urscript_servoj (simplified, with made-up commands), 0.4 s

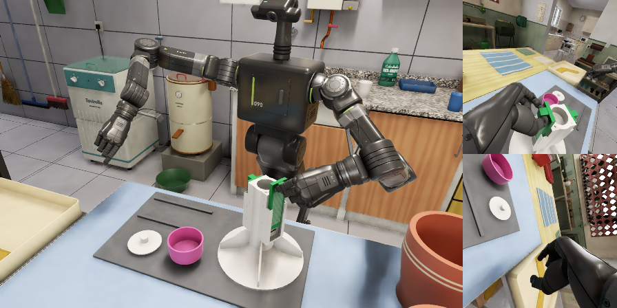R joints 115 58 -124 104 59 -42 15, 559 -318 214, 32 -40 -86, 79 62 1, 20, tips 14 22 124, 16 71 125, 6 43 74, -10 40 66, -21 39 60. L joints 43 48 -12 89 99 -82 18, 490 256 284, -23 -73 -64, -95 32 -2, 5, tips 16 -33 124, 17 -59 125, 6 -45 63, -10 -43 56, -22 -42 51. Torso joints 366. Camera 1085 477 712, -74 -47 -48, -54 84 2
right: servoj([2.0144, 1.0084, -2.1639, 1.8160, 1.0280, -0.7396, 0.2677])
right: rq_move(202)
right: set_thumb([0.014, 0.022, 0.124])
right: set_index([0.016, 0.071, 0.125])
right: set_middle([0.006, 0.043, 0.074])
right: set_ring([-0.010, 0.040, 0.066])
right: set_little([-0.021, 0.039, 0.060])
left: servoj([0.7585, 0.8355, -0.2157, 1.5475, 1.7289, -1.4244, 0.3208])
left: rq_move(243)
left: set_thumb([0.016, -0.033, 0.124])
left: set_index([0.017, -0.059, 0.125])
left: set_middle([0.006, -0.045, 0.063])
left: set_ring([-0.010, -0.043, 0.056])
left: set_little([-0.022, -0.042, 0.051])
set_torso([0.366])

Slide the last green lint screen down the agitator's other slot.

right: set_thumb([0.015, 0.022, 0.124])
right: set_index([0.015, 0.070, 0.125])
left: servoj([0.6624, 0.8212, -0.2055, 1.5434, 1.7154, -1.3738, 0.2449])
left: rq_move(255)
left: set_thumb([0.017, -0.061, 0.112])
left: set_index([0.021, -0.030, 0.111])
left: set_middle([0.006, -0.045, 0.062])
left: set_little([-0.022, -0.042, 0.052])
